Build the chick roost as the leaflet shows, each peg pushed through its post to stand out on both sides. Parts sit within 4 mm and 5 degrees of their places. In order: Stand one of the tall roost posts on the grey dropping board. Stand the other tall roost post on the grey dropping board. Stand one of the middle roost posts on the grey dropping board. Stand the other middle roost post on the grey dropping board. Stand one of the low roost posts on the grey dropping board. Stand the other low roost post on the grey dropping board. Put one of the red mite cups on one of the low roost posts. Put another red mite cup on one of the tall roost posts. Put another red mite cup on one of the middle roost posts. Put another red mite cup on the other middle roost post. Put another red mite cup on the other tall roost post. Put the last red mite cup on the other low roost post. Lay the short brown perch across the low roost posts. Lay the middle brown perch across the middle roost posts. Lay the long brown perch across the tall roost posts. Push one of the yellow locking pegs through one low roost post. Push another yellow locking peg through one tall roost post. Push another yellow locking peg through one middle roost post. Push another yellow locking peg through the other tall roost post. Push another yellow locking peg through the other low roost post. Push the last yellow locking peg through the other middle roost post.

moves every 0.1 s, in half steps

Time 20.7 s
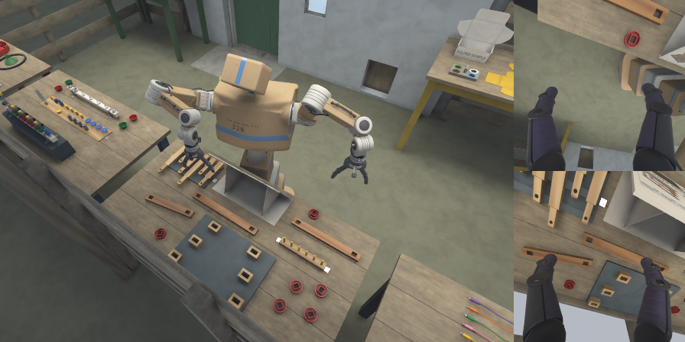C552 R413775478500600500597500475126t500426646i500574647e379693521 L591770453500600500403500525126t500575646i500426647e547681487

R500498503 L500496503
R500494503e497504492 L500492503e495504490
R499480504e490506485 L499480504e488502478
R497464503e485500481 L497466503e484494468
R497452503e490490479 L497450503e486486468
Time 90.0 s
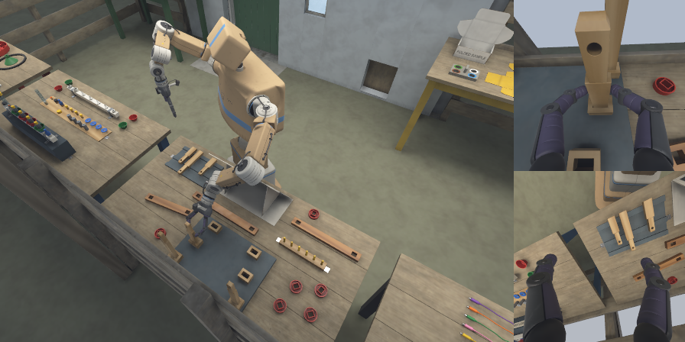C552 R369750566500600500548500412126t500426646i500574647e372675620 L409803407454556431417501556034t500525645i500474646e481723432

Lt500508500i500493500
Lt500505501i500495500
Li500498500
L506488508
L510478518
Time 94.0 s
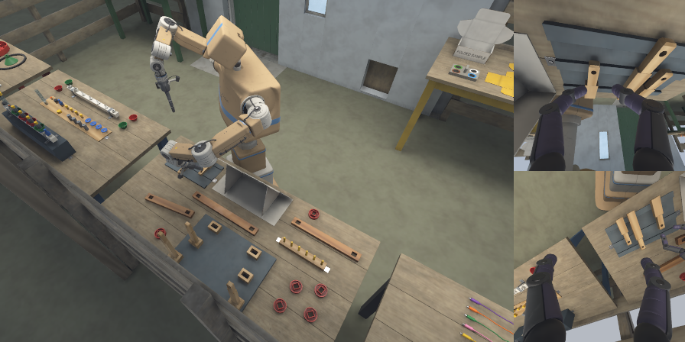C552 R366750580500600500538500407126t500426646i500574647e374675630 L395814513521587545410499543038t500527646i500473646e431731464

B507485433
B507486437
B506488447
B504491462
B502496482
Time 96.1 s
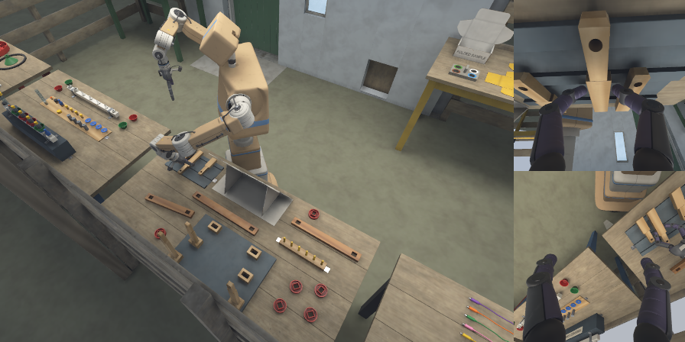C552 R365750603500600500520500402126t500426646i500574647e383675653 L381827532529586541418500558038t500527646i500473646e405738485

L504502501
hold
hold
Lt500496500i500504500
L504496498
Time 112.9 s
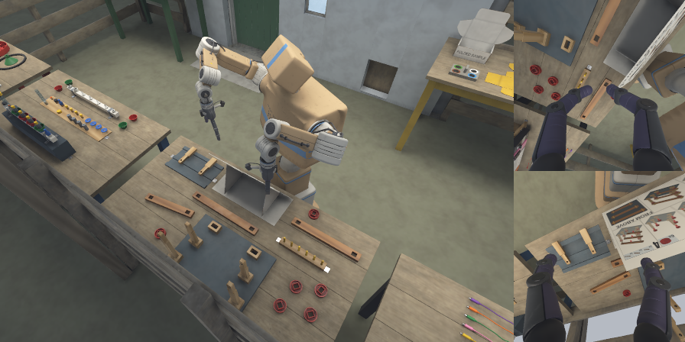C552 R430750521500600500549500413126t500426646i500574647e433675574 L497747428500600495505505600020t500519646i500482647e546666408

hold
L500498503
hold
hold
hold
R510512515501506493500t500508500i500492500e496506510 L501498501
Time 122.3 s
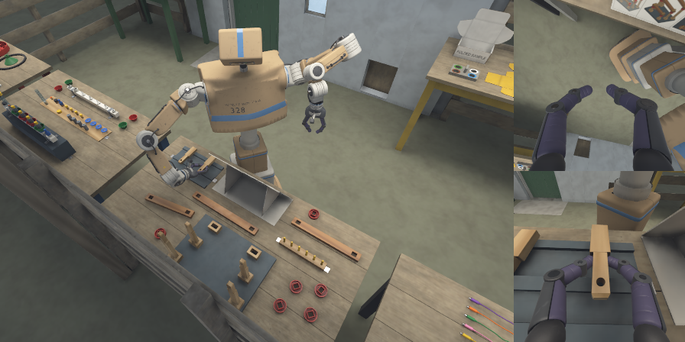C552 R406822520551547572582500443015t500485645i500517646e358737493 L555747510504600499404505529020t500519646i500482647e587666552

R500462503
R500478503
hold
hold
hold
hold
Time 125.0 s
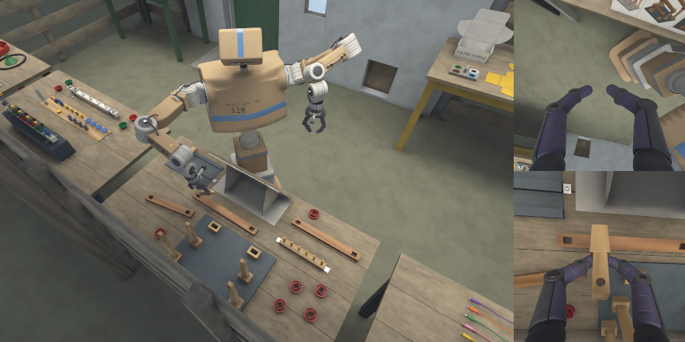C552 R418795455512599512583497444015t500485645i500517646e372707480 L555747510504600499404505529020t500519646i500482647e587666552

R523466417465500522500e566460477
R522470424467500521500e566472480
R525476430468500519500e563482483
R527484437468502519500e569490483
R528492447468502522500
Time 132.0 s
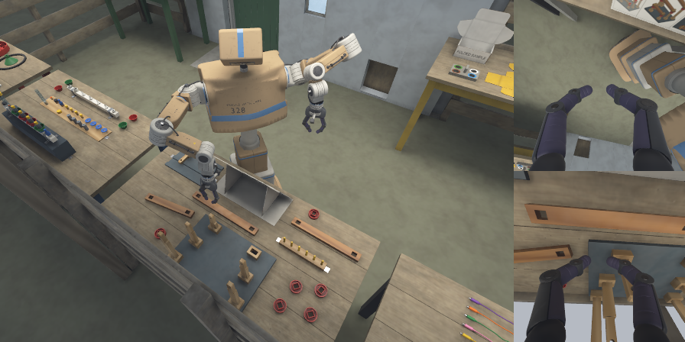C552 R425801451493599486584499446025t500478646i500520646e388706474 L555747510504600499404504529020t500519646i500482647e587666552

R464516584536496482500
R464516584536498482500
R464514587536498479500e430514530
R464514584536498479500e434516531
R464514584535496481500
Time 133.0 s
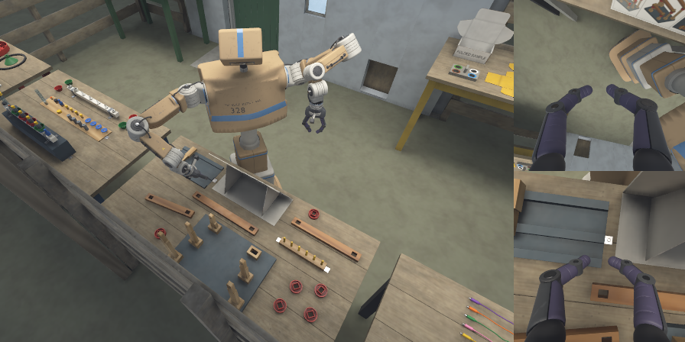C552 R408810495525586545587500450027t500478646i500521646e356717491 L555747510504600499404504529020t500519646i500482647e587666552

R465516586535496481500e482520516
R467516584535496481500e488526516
R468514580532498481500e489530514
R471514574529498484500e493534513
R476512560524498487500e503526500
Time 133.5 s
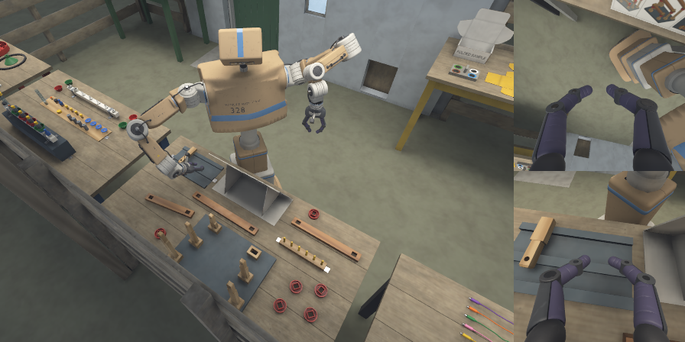C552 R400814515537564567588499453027t500478646i500521646e351724496 L554747510504600499404505529020t500519646i500482647e587666552

R483508547520498491500e507518498
R489502529511498494500
R498500514
R502498504
hold
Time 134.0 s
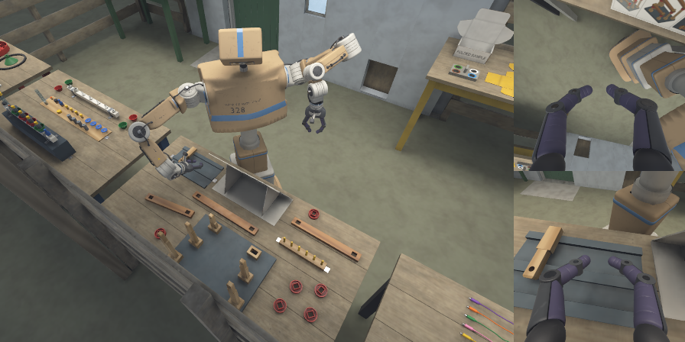C552 R398815520538558572589499454027t500478646i500521646e352727496 L555747510504600499404505529020t500519646i500482647e587666552

hold
hold
hold
R504498501
hold
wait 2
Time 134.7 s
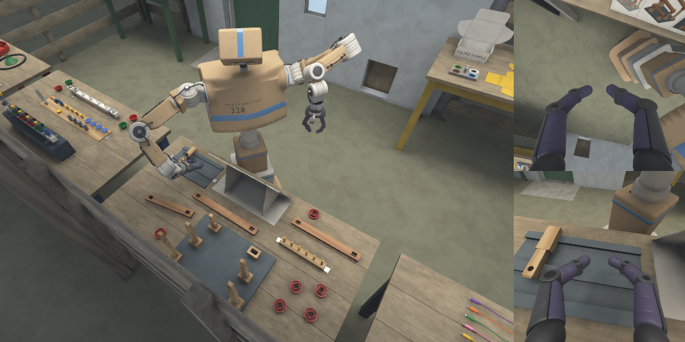C552 R399815520538558572589499454027t500478646i500521646e352727495 L555747510504600499404505529020t500519646i500482647e587666552

B498498498
B492492492
B481484483
B472476475
B466471469
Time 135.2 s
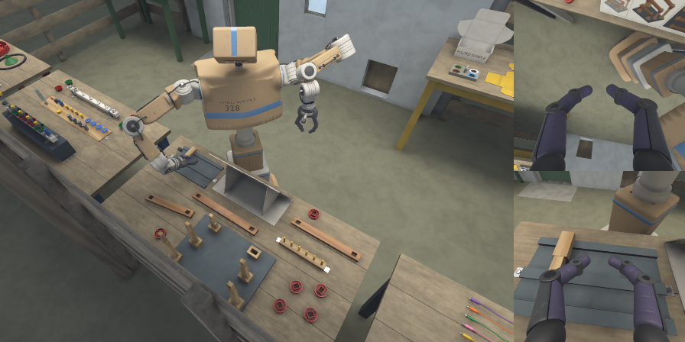C552 R388815530542558570586499449027t500478646i500521646e342727506 L543747512504600498406504534020t500519646i500482647e579666553

B466470469
B471474473
B481483482
hold
hold
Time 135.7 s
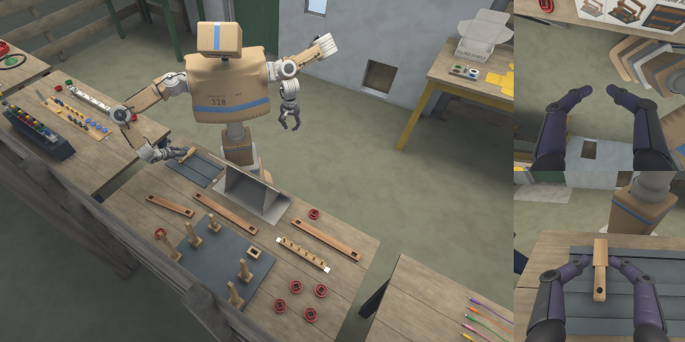C552 R373815544547558567582499443027t500478646i500521646e324727525 L527747515504600498409505540020t500519646i500482647e564666553

R506496500
hold
hold
hold
hold
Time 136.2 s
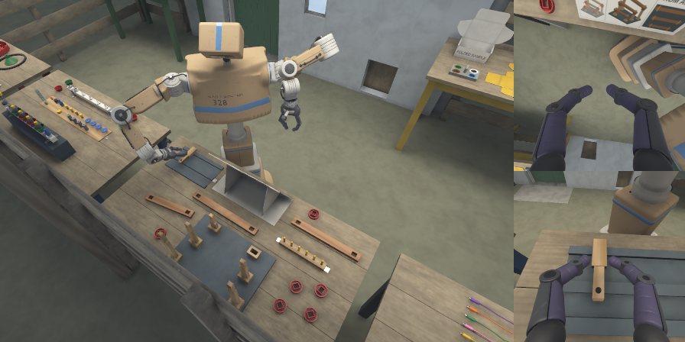C552 R373815544547558567582499443027t500478646i500521646e324727525 L527747515504600498409505540020t500519646i500482647e564666553

hold
hold
hold
R500500503
R499520501
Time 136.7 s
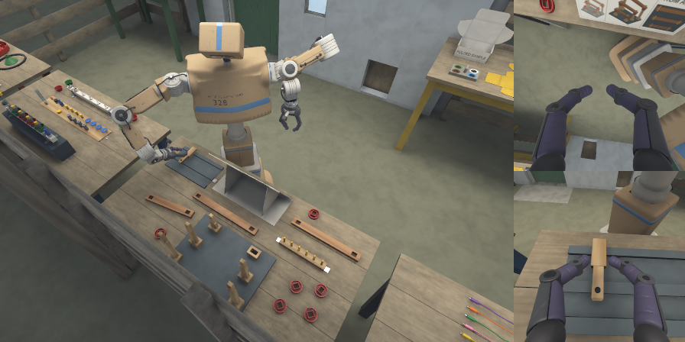C552 R373815544547558567582499443027t500478646i500521646e324727525 L527747515504600498409505540020t500519646i500482647e564666553

R500540500501502501500e518534487
R500548500
R499544501
R500536503500500500500
R500528503
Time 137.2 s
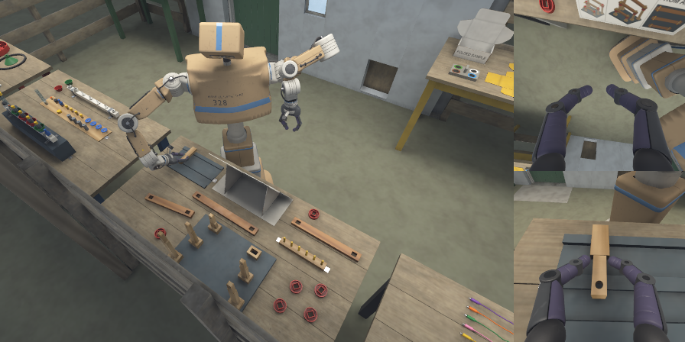C552 R373826543547557567582500443027t500478646i500521646e329735522 L527747515504600498409505540020t500519646i500482647e564666553

R501516501
R501508501
hold
hold
Rt500506500i500495500
hold
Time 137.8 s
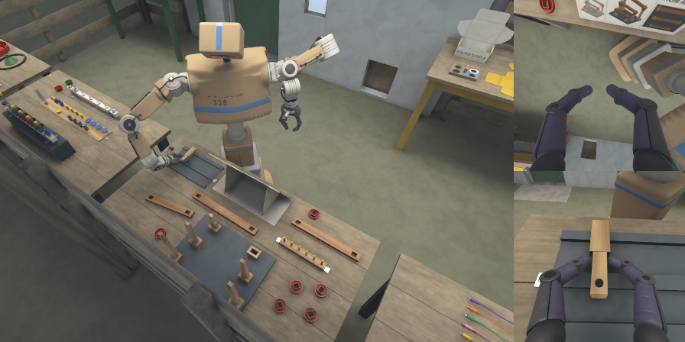C552 R373829543547557567582500443025t500479646i500521647e331737521 L527747515504600498409505540020t500519646i500482647e564666553

Rt500506500i500495500
Rt500501500i500499500
Rt500513494i500481492
Rt500525487i500464480
Rt500533480i500454468
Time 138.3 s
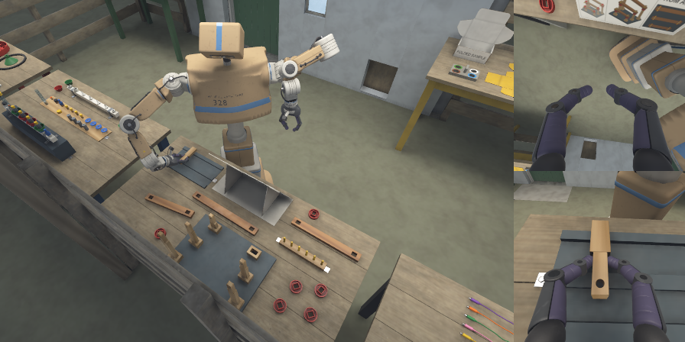C552 R373829543547557567582500443015t500485645i500517646e331737521 L527747515504600498409505540020t500519646i500482647e564666553

R500492503i500455469
R500484503i500455469
R501474501
R503466503
R503458503
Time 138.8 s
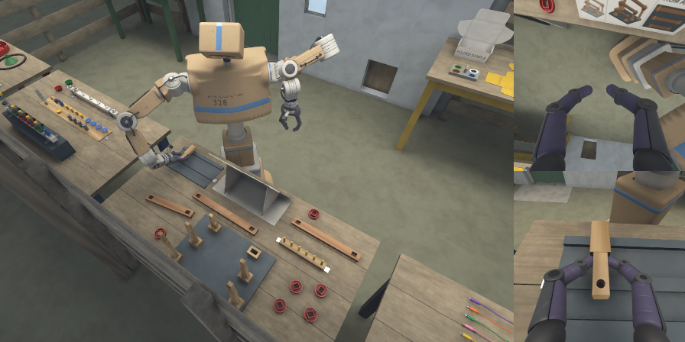C552 R373823543547557567582500443015t500486645i500517646e328734522 L527747515504600498409505540020t500519646i500482647e564666553

R501456501
R501468501
hold
hold
hold
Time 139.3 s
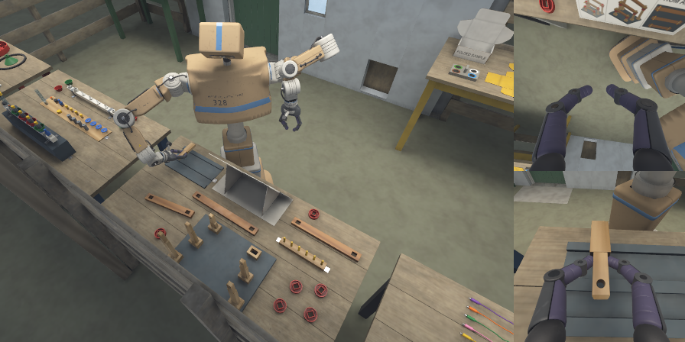C552 R373819543547557567582500443015t500486645i500517646e326731524 L527747515504600498409505540020t500519646i500482647e564666553

R501486482492498500500
R502474458482498502500
R501460432472496504500
R502454419466496504500
R502448411463496504500
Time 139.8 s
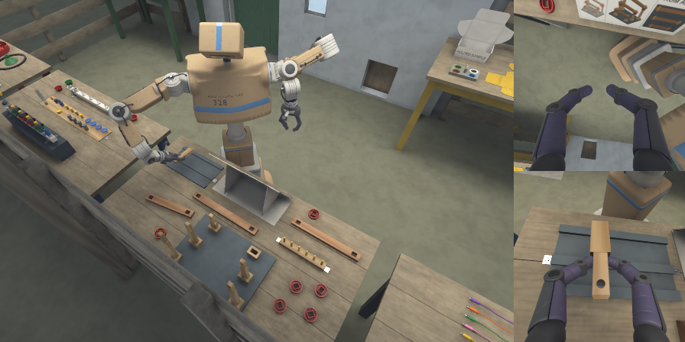C552 R372811528544571555583490446015t500486645i500517646e323724526 L527747515504600498409505540020t500519646i500482647e564666553

R502448411465496502500
R503448409465496502500
R505448408463498504500e500466497
R505450408463500504500e501466496
R506450409463500504500
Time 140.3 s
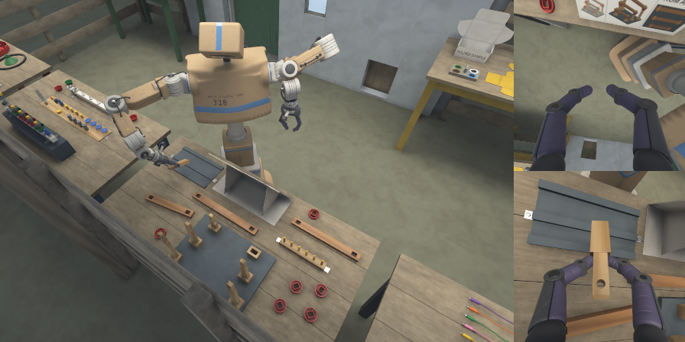C552 R373799503541586530585476453015t500486645i500517646e322716527 L527747515504600498409505540020t500519646i500482647e564666553

R509450409463502504500
R510452411465502505500
R509454409466504507500
R510454408466504507500
R513456408465504508500
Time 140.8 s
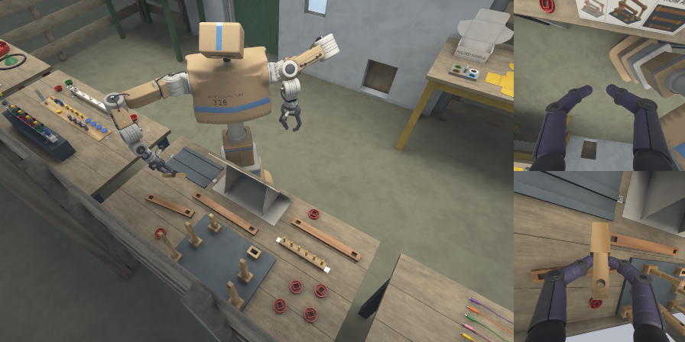C552 R374788478536593501585468459015t500486645i500517646e324711524 L527747515504600498409505540020t500519646i500482647e564666553

R515458409465506508500
R516462416469506509500
R516466425472506509500t500530483i500454468e523480475
R515474437476506508500
R510480454482504505500
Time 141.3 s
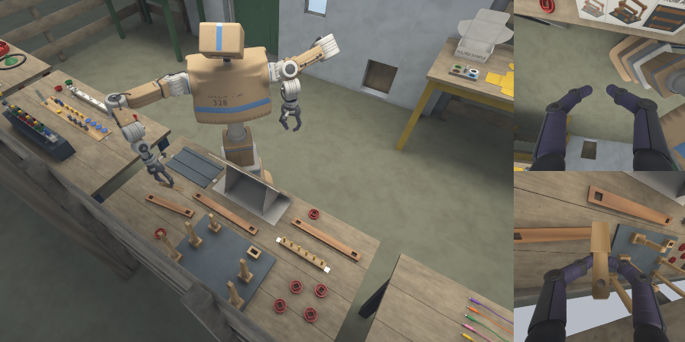C552 R377780457529593478586465463015t500486645i500517646e328707519 L527747515504600498409505540020t500519646i500482647e564666553

R505488477489502503500
hold
R503496503
hold
hold
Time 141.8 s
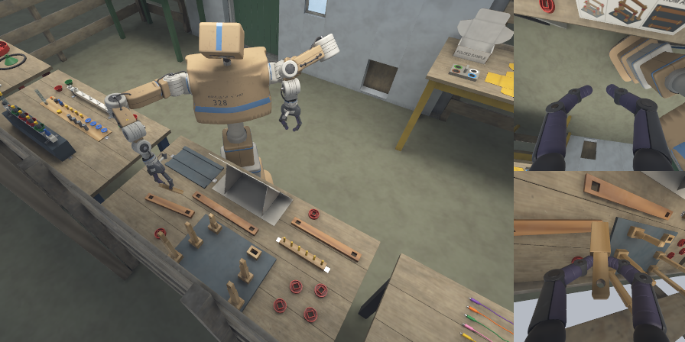C552 R378779455528593474586464464015t500486645i500517646e329706518 L527747515504600498409505540020t500519646i500482647e564666553

B502504499
B505511498
B508520496
B512529494
B515536493
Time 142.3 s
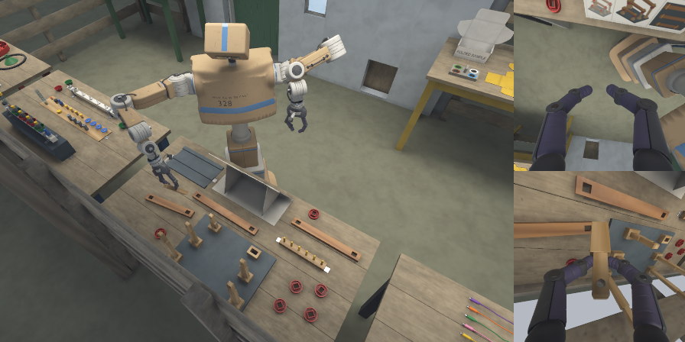C552 R386779454527593474586464463015t500485645i500517646e336706517 L536747512504600498409505541020t500519646i500482647e572666550

B519543491
B521549490
R497498503 B524556489
B527561488
B528563487
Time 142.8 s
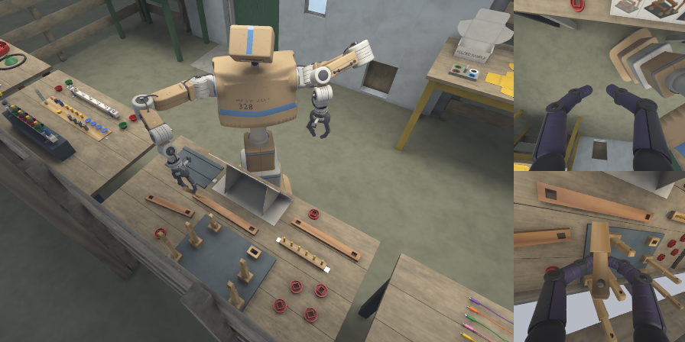C552 R410779448526593473584464460015t500486645i500517646e361706514 L562747500504600498411505545020t500519646i500482647e598666538

B529565487
B529567486
B530569486
B530569486
B529567487
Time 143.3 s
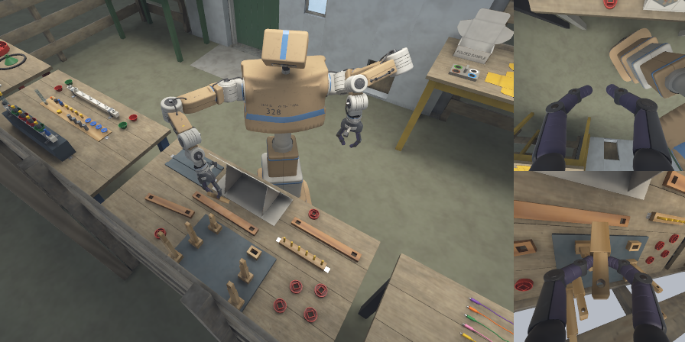C552 R439780440525593472582464456015t500486645i500517646e394706508 L594747484504600498413505549020t500519646i500482647e631666520

B527562488
B526560488
B524555489
B521549490
B518541491
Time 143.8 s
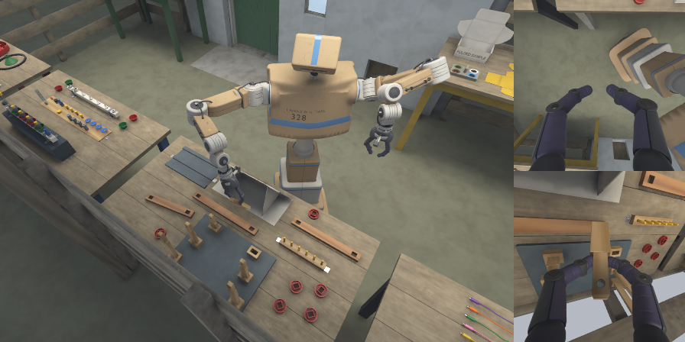C552 R464779432523593471581465452015t500486645i500517646e422706502 L620747470504600498415504553020t500519646i500482647e660666504

B515534493
B512527495
B508519496
B504511497
hold
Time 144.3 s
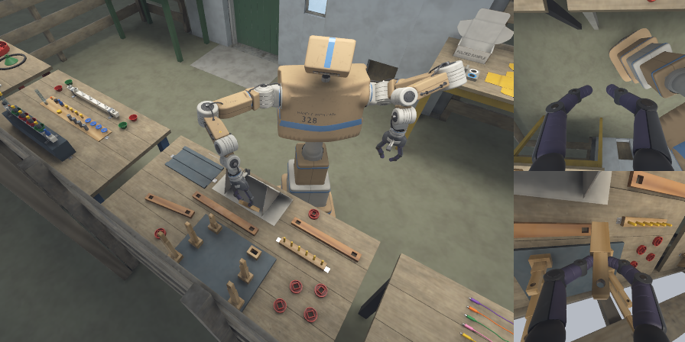C552 R473779429523593470580465451015t500486645i500517646e434706499 L630747465504600498416504554020t500519646i500482647e671666497

hold
hold
hold
hold
hold
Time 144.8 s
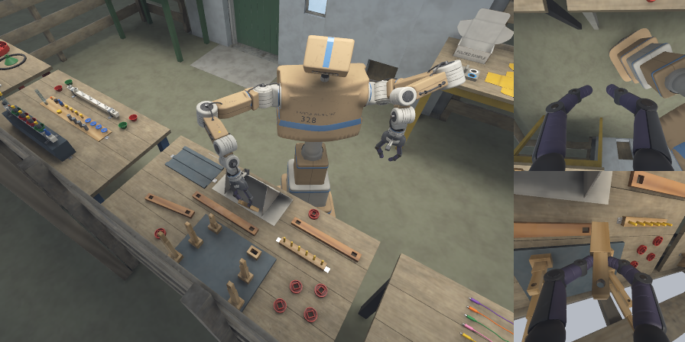C552 R472780429523593470580464451015t500485645i500517646e434706499 L629747465504600498416505554020t500519646i500482647e671666497

hold
hold
hold
R508502483497502509500
R512508461496506516500
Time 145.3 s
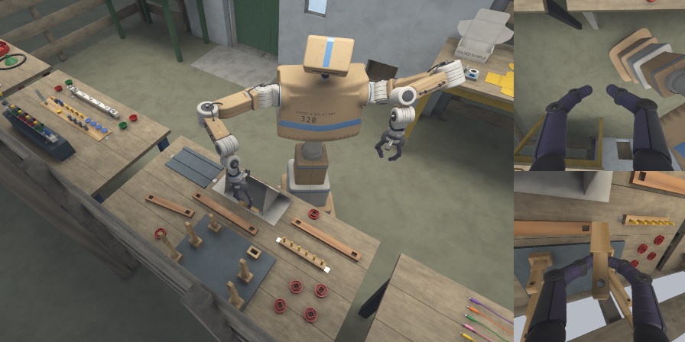C552 R473780427520593469581467451015t500485645i500517646e435706498 L629747465504600497416505554020t500519646i500482647e671666497

R518514440495508526500
R522518427492510531500
R525520422488508533500
R523520423488508533500i500454467
R522520422487508534500
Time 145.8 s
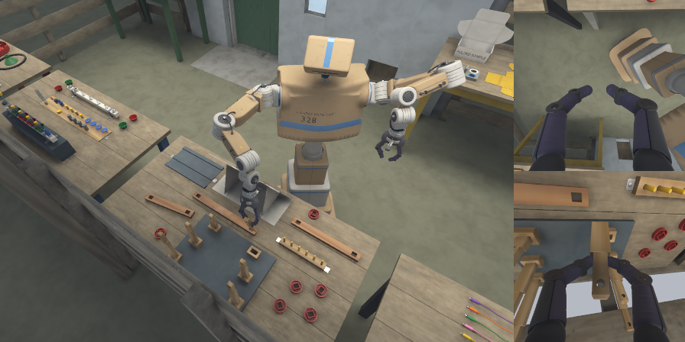C552 R477786407493592463583485446015t500485645i500517646e453706479 L629747465504600498416505554020t500519646i500482647e671666497

R521522423485508533500
R519524427485506530500
R517528436485504527500
R512530461489502517500
R504532487
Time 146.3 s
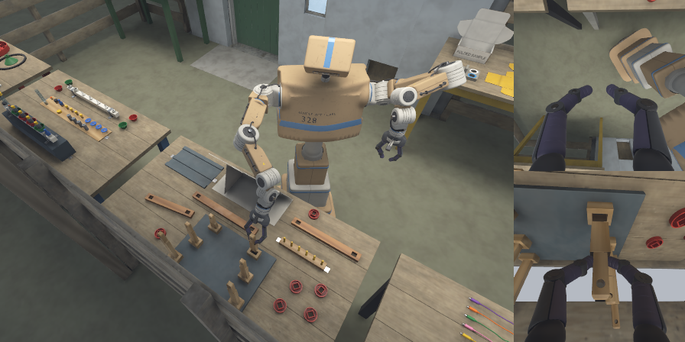C552 R480794391472585455583497444015t500485645i500517646e476713468 L629747465504600498416504554020t500519646i500482647e671666497

R499524501
R496516504e514510497
R497506503
R500500503
hold
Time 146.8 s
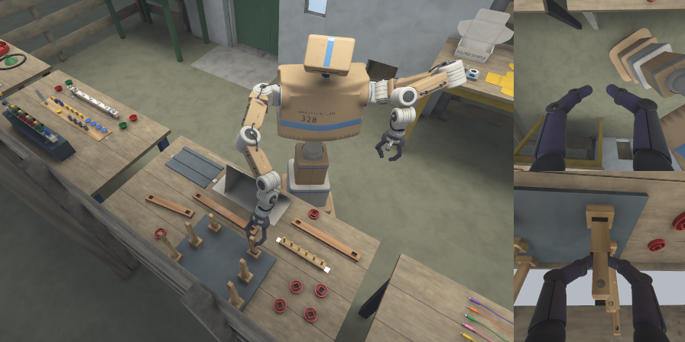C552 R480797391472585455583497444015t500485645i500517646e477715468 L629747465504600498416504554020t500519646i500482647e672665497

hold
hold
hold
R499496504
R497496506
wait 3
R500498503
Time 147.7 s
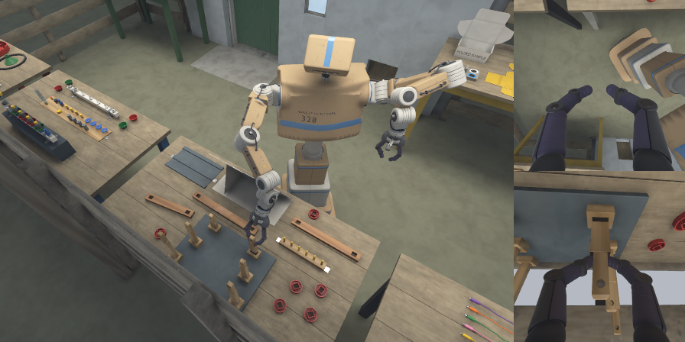C552 R480797391472585455583497444015t500485645i500517646e477715468 L629747465504600498416504554020t500519646i500482647e672665497

R500502503
R500508503500500503500
R500510503
R502508504
R500506503t500529484i500454466
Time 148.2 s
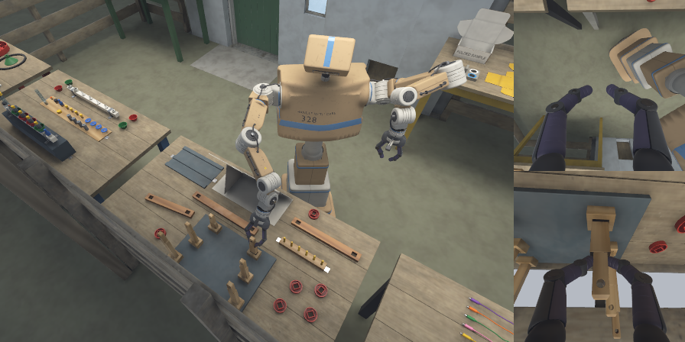C552 R480799391471584455583498444015t500485645i500517646e478716467 L629747465504600498416504554020t500519646i500482647e672665497

R500508503
R500508503
R500508506
R499508504
R499508504
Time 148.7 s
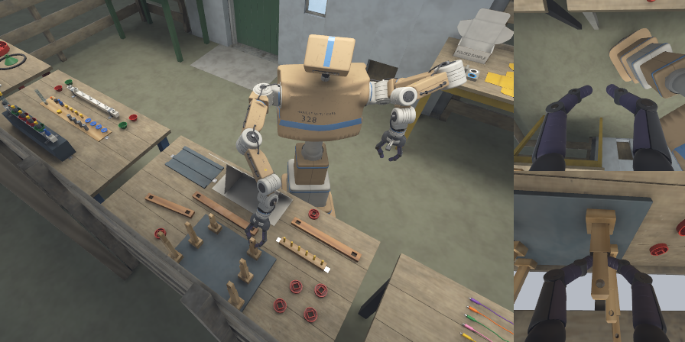C552 R480802391471584455583498444015t500485645i500517646e479718467 L629747465504600498416504554020t500519646i500482647e672665497

R500508503
R500506503
R500508506
R500508506
R499508504
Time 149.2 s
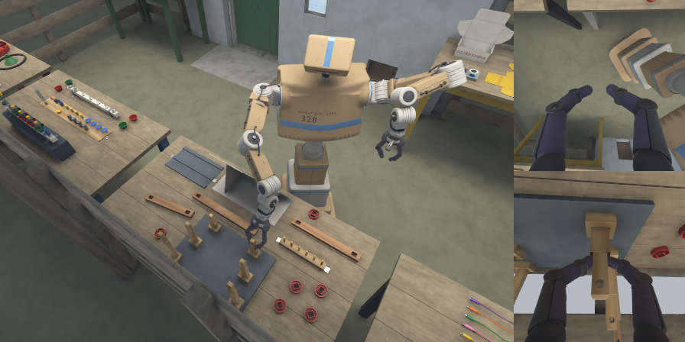C552 R480805391471584455583498444015t500485645i500517646e479720467 L629747465504600498416504554020t500519646i500482647e672665497

R500508503
R500508503
R500508503
R499508504
R500504506
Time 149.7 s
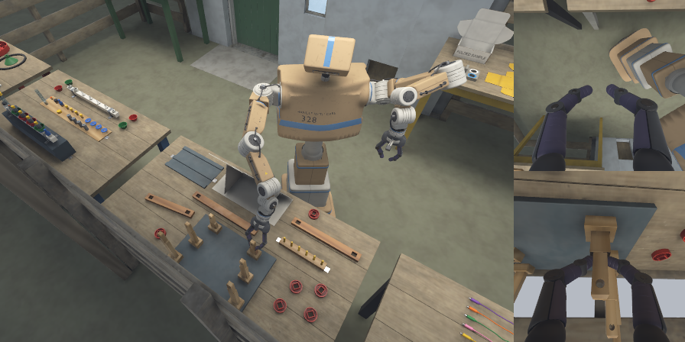C552 R480808391471584455583498444015t500485645i500517645e480723467 L629747465504600498416504554020t500519646i500482647e672665497

hold
R499496504
hold
hold
hold
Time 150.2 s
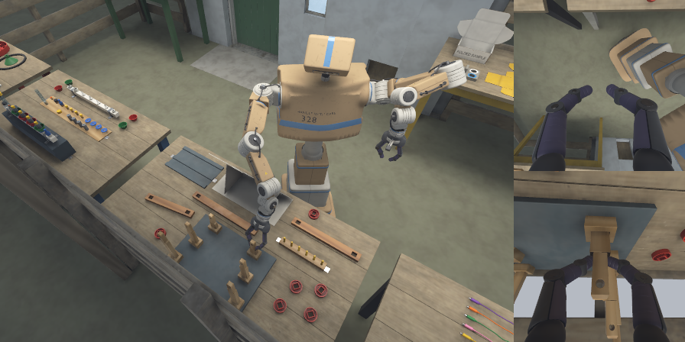C552 R480808391471584455583498444015t500485645i500516645e480722467 L629747465504600498416504554020t500519646i500482647e672665497

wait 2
Rt500517492i500471485
Rt500502499i500497499
Rt500498500i500502500
Rt500497500i500504500
Rt500493500i500506500
Rt500491500i500507500
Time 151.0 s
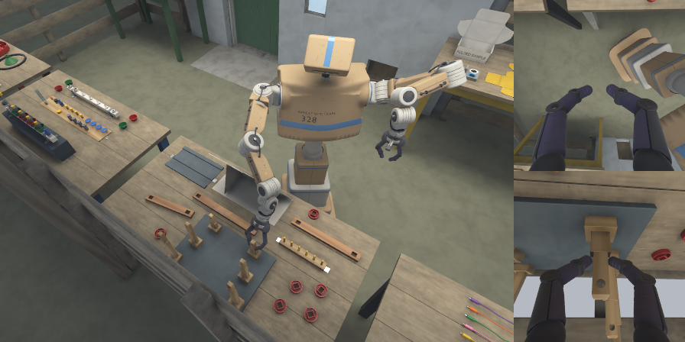C552 R480808391471584455583498444026t500479645i500522646e480722467 L629747465504600498416504554020t500519646i500482647e672665497

Rt500494501i500504501
hold
R502492507
R503478511
R508464518
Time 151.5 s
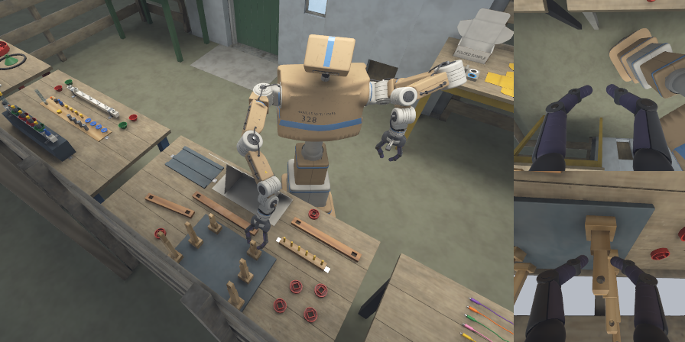C552 R481805392471584455583498444034t500475646i500525647e479721467 L629747465504600498416504554020t500519646i500482647e672665497

R512452522
R513440527501500496500
R512426528502498486500
R511416532505496474500t500490500i500510500
R509412534506494470500t500482500i500518500
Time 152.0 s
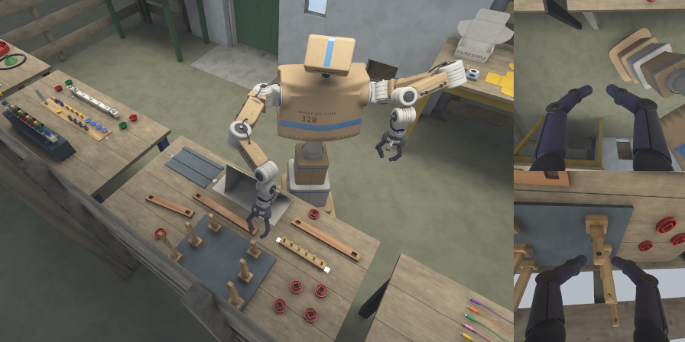C552 R484789399482588455583489446043t500470646i500529647e468710470 L629747465504600498416504554020t500519646i500482647e672665497

R511420532508492472500
R512442528508492477500
R512466522507496484500
R507484513504498493500e497490503
Re503494500
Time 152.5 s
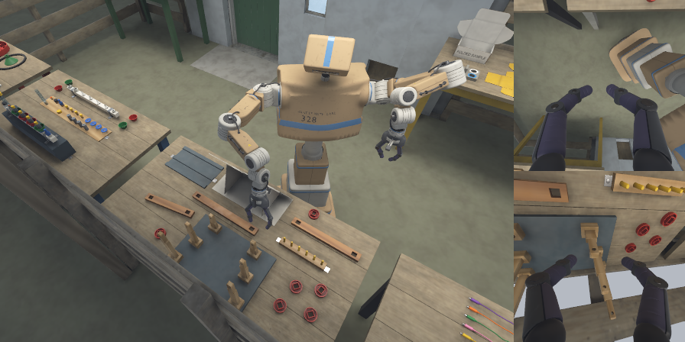C552 R487778404497591459583480449069t500457646i500542647e459704476 L629747465504600498416504554020t500519646i500482647e672665497

hold
hold
B502500501
B508502506
B517504513
B526506521
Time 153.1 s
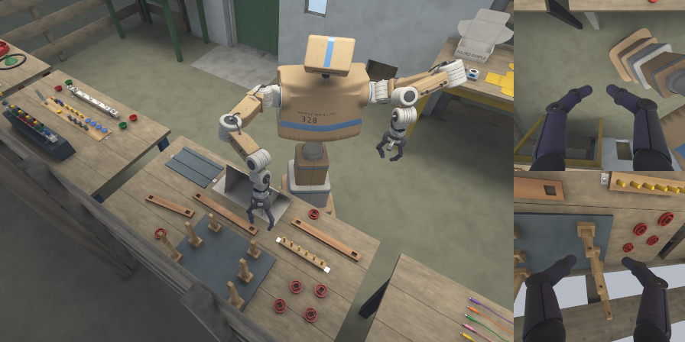C552 R490778400498591458584479450069t500457646i500543647e461704470 L631747464504600497415505553020t500519646i500482647e673665495

B532507525
B536508528
B537508529
B535508528
B531507525
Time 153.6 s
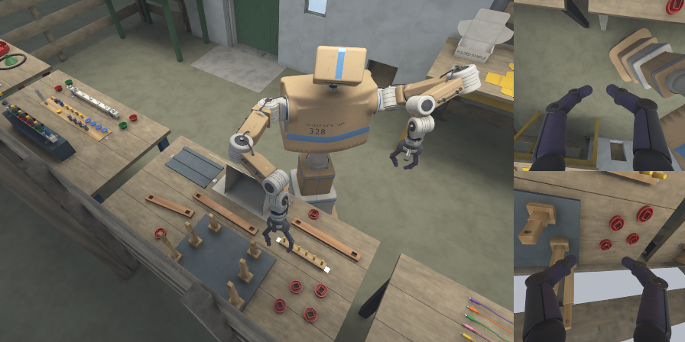C552 R508779375502591459589480458069t500457646i500543647e473703443 L643747452504600498410504544020t500519646i500482647e681665488

B525505520
B516503512
hold
hold
hold
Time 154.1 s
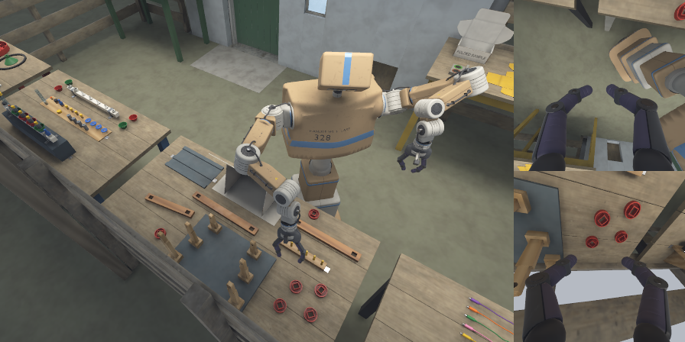C552 R517778366503591459590480462069t500457646i500543647e478703433 L648747448504600498409504541020t500519646i500482647e685665486

hold
hold
hold
hold
hold
